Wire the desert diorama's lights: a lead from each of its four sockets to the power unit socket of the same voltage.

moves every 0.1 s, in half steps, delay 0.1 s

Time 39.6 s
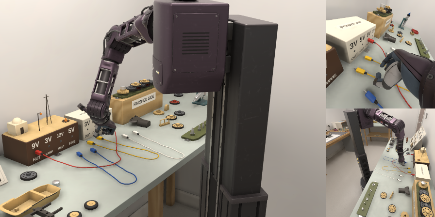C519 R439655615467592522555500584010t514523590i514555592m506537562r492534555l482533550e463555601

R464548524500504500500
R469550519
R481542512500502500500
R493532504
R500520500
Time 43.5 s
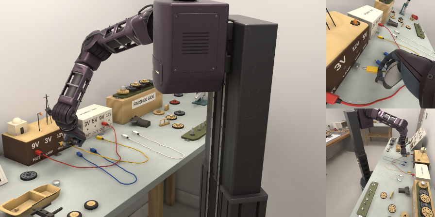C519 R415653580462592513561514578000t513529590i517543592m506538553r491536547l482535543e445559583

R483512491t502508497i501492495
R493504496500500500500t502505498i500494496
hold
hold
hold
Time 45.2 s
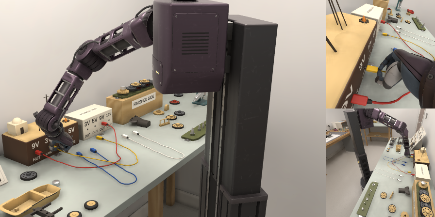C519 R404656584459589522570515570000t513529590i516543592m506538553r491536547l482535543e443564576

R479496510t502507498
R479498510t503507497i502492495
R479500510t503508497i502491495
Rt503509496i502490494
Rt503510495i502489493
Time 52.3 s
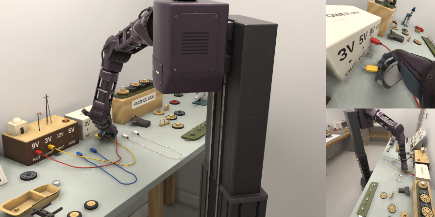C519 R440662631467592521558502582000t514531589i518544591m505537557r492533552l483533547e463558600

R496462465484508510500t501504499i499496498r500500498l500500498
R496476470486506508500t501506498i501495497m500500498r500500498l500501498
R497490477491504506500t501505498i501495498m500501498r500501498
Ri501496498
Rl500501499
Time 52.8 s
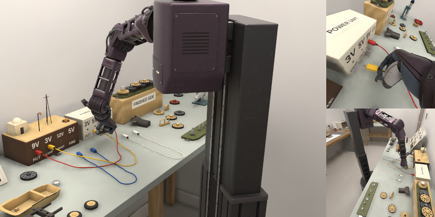C519 R439656624463592514561513578000t514531590i516545591m505537554r492534549l482534544e466552604

Rr500501499
hold
hold
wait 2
R493500501499506499500
R484500507497512497500
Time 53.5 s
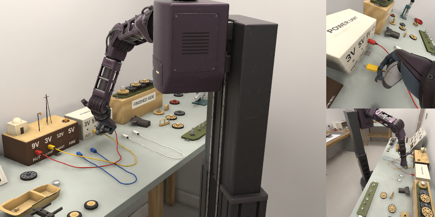C519 R439656624463592514561513578000t514531590i516545591m505538553r492535548l482534543e466552604

R476500512497514497500
R473500512499512499500
R476498512500508500500
R480498511500504500500
R484498510
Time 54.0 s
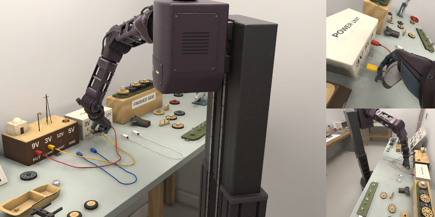C519 R433656627465593516569514571000t514531590i516545591m505538553r492535548l482534543e463554602

R484498507
R483498508i500495497r500501500
R480498508t502506498i501494497
R482498507i501493497l500501500
R483498505t503507497i502492496r499501499
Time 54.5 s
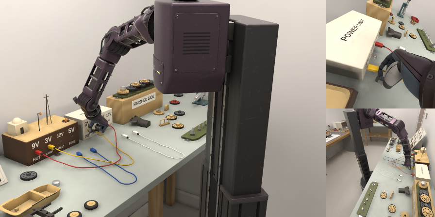C519 R431656629466593515569514571000t513531589i516545591m505538553r492536548l482534543e462555600

R486498505t503508496i502491495
Rt503509495i502489493
Ri499490494
Ri502490495
hold
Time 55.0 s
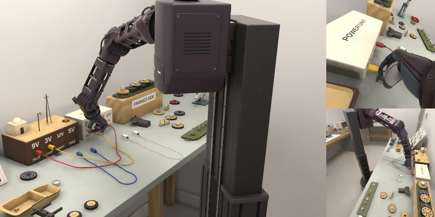C519 R430656629466593515569514571000t512532590i516545591m505538553r491536547l482535543e461555600

hold
R490498504t504508496i502492496r500500501
R493498501t503502498i500499498m500500503l501498502
R497498500t502495500i499507500m500498505r500499504l501498505
R500498497t502493501i499510501m500499505r500498504l501498506
Rt502492502i499510501
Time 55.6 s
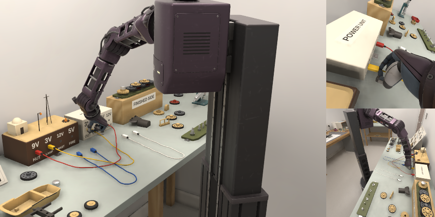C519 R430656629465593515569514571000t512530589i515548591m505536557r491535550l482533546e462555601

R501496496t503492502i499505501m500500502r500500502l500500503
R503488494t503493502m500500504r500500502
R507478493t501499500i500499500l500500501
R513460487r500500502
R519444476t499502500
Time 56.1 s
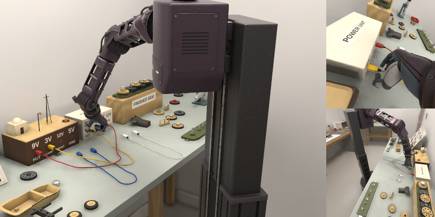C519 R431653628466593515569514571011t515522591i514555592m505536562r491535553l482533550e464551603

R525440451501500499500
R531448423504502499500r500499501
R535470393507502496500e493490498
R537492377507502496500
R534520380507502496500
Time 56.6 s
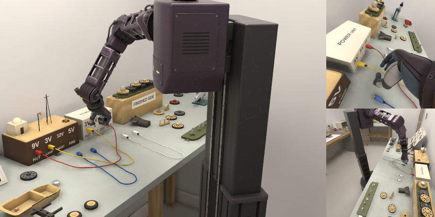C519 R438642612467593518569511571009t514524591i515555592m505536562r491534555l482533550e466546606

R531542400506502497500
R522550428
R515544458501500499500
R507526482501500499500
hold
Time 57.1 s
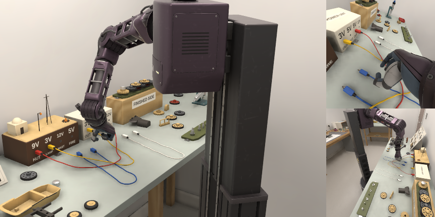C519 R443651594468592522570507571009t514524591i515555592m505536562r491534555l482533550e458556597

hold
hold
R500500497
hold
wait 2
R494510506
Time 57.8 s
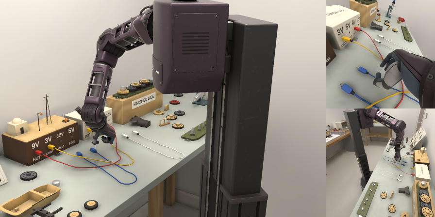C519 R444652593469592522570507571009t514524591i515555592m505536562r491534555l482533550e458556597

R487522513
R479540521
R476548524500498500500
R480550520
R489542511
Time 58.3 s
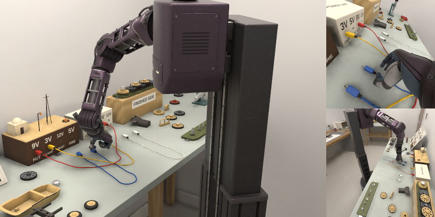C519 R439661598469592522570507572009t514524591i515555592m505536562r491534555l482533550e456562593

R497530503
R500520500
R500510497
hold
hold
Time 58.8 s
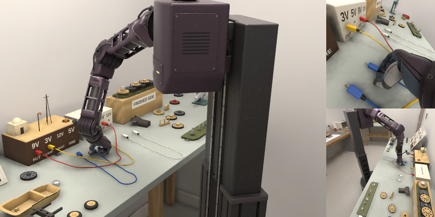C519 R439666599469592522570506572009t514524591i515554591m505536562r491534555l482533550e455565590

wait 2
R500500497t500505499i500497501
R500496497
Rt500504500i500496501
Rt500502500i500496500
Ri500495500
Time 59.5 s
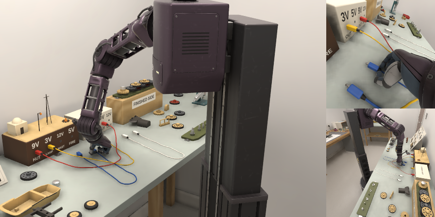C519 R438665599469592522569507572003t515528591i515551592m505536562r491534555l482533550e455565591

R500496497t500496500i501495500
R500492500t500496500i501495500
R500484500i501495500
R501468501494496506500t500502499i500499499e507468524
R504452504489492511500t501507498i501496497m500500498r500500499l500500499
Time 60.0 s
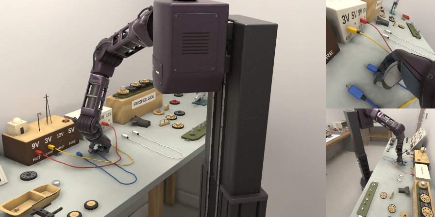C519 R438662599467592521569508572002t514525590i516544592m505536562r491534555l482533550e456562593

R514434517486490514500t500505500i500498500m500501500r500500501l501500500
R522422534487490513500t500504501m500500501
R535430561491490506500t499503501r500500501
R543450584500492497500t500504500
R545484598504494493500t500505500
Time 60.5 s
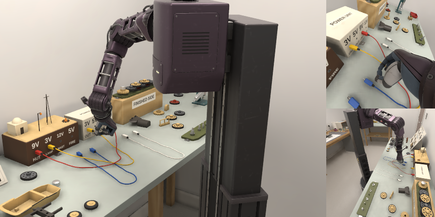C519 R444647610460591510562518576000t514532591i516542592m505536563r491534556l483533550e470546608

R535514599506496492500t500505500
R517534589t500502499i500497498m500500499r500500499l500500499
R498538575503498497500t501502498m500500498r500500498l500500498
R488532554t501502498m500500497r500500497
R491522534i501497498m500500497l500500498
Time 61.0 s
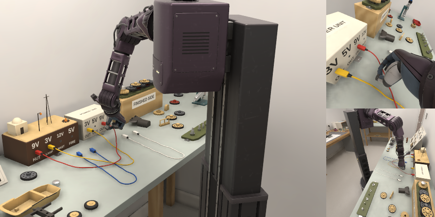C519 R447654631464592512561514578000t514533591i516542592m505536560r491534554l482533548e471548608

R496510516r500500498
Rm500500498r500501498l500501498
hold
hold
Rt500502499
Ri500498499m500500499
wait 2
R500486492t500501499i500499499
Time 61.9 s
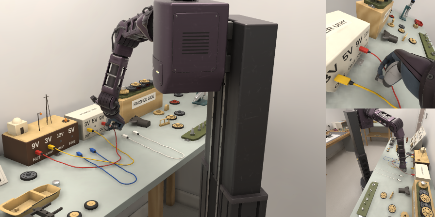C519 R447655632464592512561514578000t514533590i516542592m505536557r492534551l482534546e471549607

R499470482500502500500t500496500i499505500m500500502r500500502l500500501
R496450462501504499500t500491501i498511500m500500504l500499502
R495440443504506499500t500490501i498512500m500500504l500499503
R491448416504506499500t500493500m500500503r500500502
R490464398506508497500
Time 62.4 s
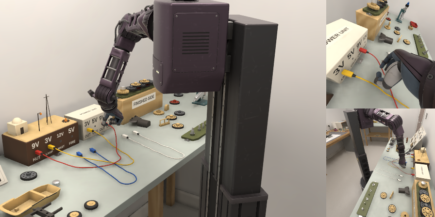C519 R446644622465592515563512576009t514524591i515554592m506536561r492534554l482533549e474543610

R486488385506510497500l501500501
R485506381506512497500r500500501
R487528395504510496500t500501500
R491542414503508497500i500499500
R497546442503504497500
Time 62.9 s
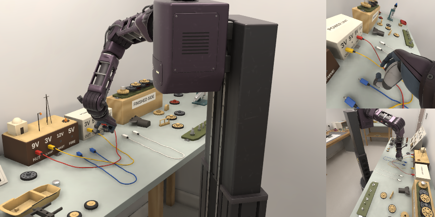C519 R443648596469592522570507571009t514524591i514555592m506536562r492534555l482533550e462553602

R498538466
R500522486
hold
hold
hold
hold
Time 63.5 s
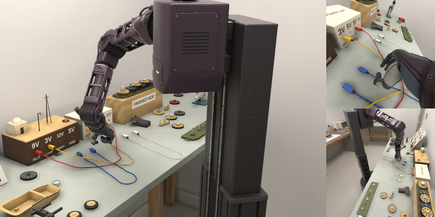C519 R443652593469593522570506571009t514524591i515555592m506536562r492534555l482533550e459557597

R494510503503506500500
R489524511504510499500
R480540520507516496500
R477548525509520494500
R481550518507518496500
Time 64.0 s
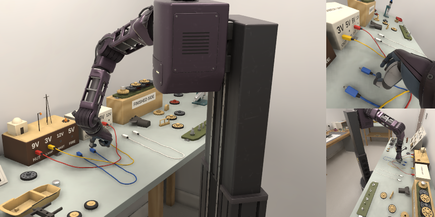C519 R440659597474592528577502564009t514524591i515555592m506536562r492534555l482533550e456563592

R489542511
R497530503
R500520500
R501510499500502500500
hold
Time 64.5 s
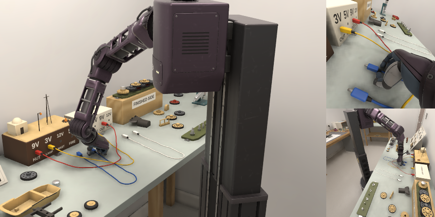C519 R438666599476592531579500561008t515524590i515554591m506536562r492534555l482533550e455568587

R501504499500500500500i500501501
Rt500499501
hold
Rt499499501
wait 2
Rt499504501i500496501
hold
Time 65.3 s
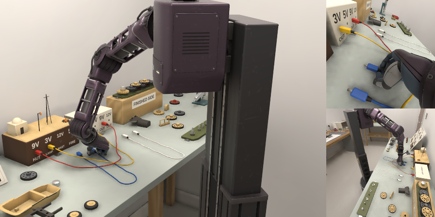C519 R438666599476592531580500561008t515524590i515554591m506536562r492534555l482533550e455568588

hold
Rt499503500i500495500
hold
Rt499497500i500495500
Ri500496500
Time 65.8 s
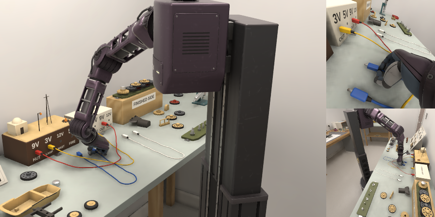C519 R438666599476592531580500561001t515528590i515547591m506536562r492534555l482533550e455568588

Ri500496501
Ri500496501
Rt500502499i500499499
Rt500507498i501496497m500500498r500500498l500500498
Rt501511496i502492495m500500497
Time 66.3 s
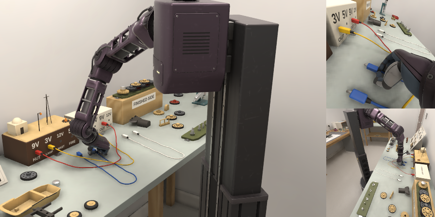C519 R438666599476592531580501561000t515528589i516543590m506536561r492534554l482533549e455569587

R499498499r500500498
R500492500m500500497r500500498l501500498
R501482501497498503500t500509497m500500497r500500498
R503472500493494510500t500507498i501494497r500500498l501500498e507464530
R506462503484488521500t500504499i501496499m500500497r500500498l500500498
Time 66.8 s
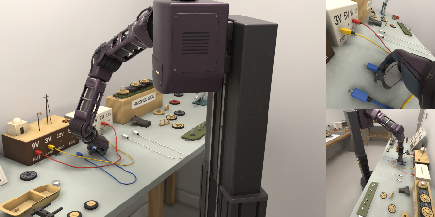C519 R438663599473592529578504562000t515529589i516543591m506536557r492534551l483533547e455565590

R508454506477482531500r500500498
R515442519477480531500t500505499m500500498r500500498l500500498
R524434536484482518500t500506498i500495497m500501498r500501498
R532438558496484504500t501506498i500494497l500501499
R541456580506484492500i501495497
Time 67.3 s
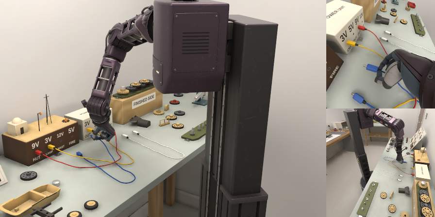C519 R442650605455588511566526570000t514529590i516543592m506537553r492535549l482533544e468549606

R543482592510484485500r499501499
R536510597513488485500l500501499
R520528587509492489500
R502538574506496494500i500494496
R492534558503498497500t501507497i499493496
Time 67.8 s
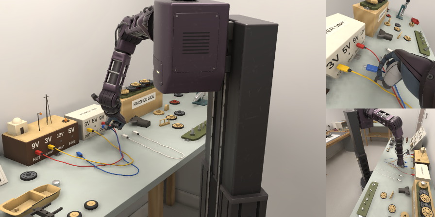C519 R449652627462592513561514578000t514529590i519543592m506537553r491536548l482535543e473548608

R488524539t501508496i499493495r500501499
R493512521t501509496
Rt502508497
R500500500t502505498i500495497
hold
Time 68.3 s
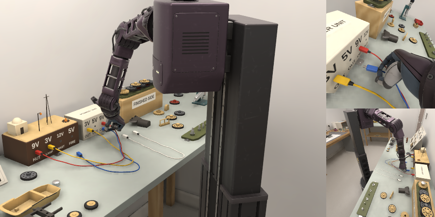C519 R447656633463592513561514578000t514529590i516543592m506537553r491536547l482535543e471551607

hold
hold
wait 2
R491500503501502501500
R483500508500506503500
R473500515500510503500
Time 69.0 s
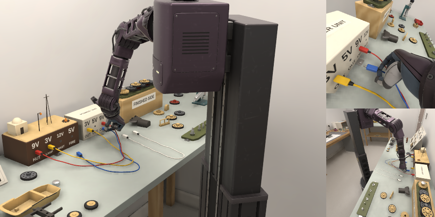C519 R446656633462591514562514577000t514529590i516543592m506537553r491536547l482535543e470551606

R467498518501510501500
R469498517501508501500
R474498514
R481498510
R483498508
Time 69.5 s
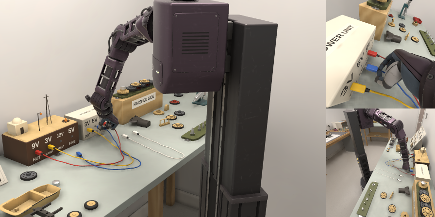C519 R439656638462591517566514573000t514529590i516543592m506537553r491536547l482535543e468554604

R483498508
R479498510t502507497i502493496
R479498510
R482498507t502508496i502491495
R483498505t503509496i502490494
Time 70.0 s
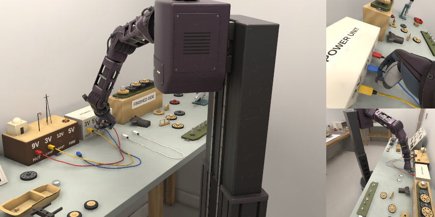C519 R437656639462591517567514573000t513530590i516544592m506537553r491536547l482535543e467555603

Rt503510495i502489493
Rt503511495
hold
Rt503510495
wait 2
R487496504t503508496i502490494
R493496501t502503498i500498497m500500504r500500502l500500501
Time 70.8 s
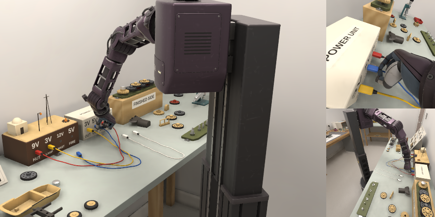C519 R437656639462591517567514573000t513531590i516544592m506537553r491536547l482535543e466555603

R497498497t502496500i499507499m500498506r501497505l500499504
R501498496t502493501i499510500m500499507r501497506l501498506
Rt502492501i499510500m500500503r500498506
R504496496t502493501m500500502l500499503
R503490494i500502500m499500502
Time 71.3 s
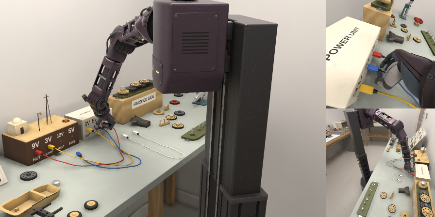C519 R437656639462591517566514573008t514525590i515554591m506536560r492533554l482533549e467554604

R507480493t501499500l500500501
R510464490t500501500r500500501
R513450482t500502500
R508444462501504499500
R499446439503506497500
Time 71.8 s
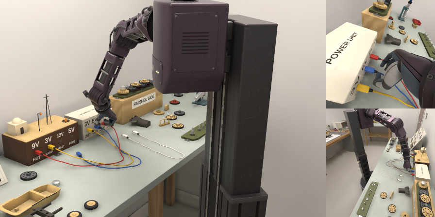C519 R439648636462591517566514573010t515523590i515555591m505536562r492533556l482533550e472546608

R487462406506510494500e484486496
R482478384507514493500
R476492370507516493500
R476498367506516492500
R478504368506516492500e420530441
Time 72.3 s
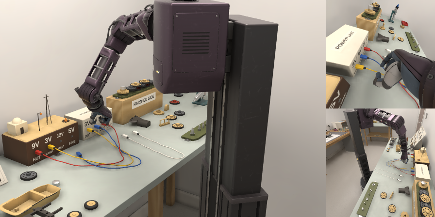C519 R435642609469592526575507566009t515524590i515555591m505536562r492533556l482533550e463548604

R480512371506516492500e405522422
R480526388506514494500e406522413
R483542411504512496500e422528411
R491544442503508497500e450530431
R495538466500504497500
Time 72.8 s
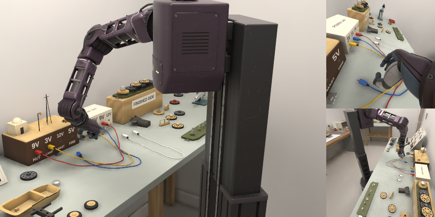C519 R431649585476592532582501557009t515524590i515555591m505536562r492533556l482533550e444555584

R500522486
hold
R503500497500500500500
hold
hold
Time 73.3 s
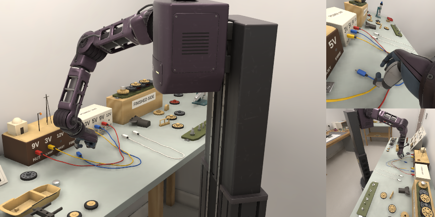C519 R431652583478592532582500557009t515524590i515555591m505536562r492533556l482533550e443557581

hold
R496510507
R490524515
R483542522499500499500
R477552525497498497500
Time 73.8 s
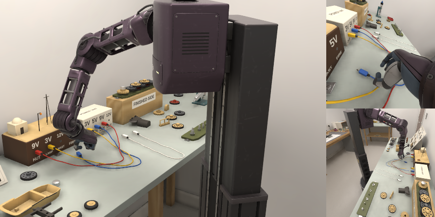C519 R429656586478592532582500557009t515524590i515555591m505536562r492533556l482533550e443560580

R481550521
R490542513
R496530504
R500520500
hold
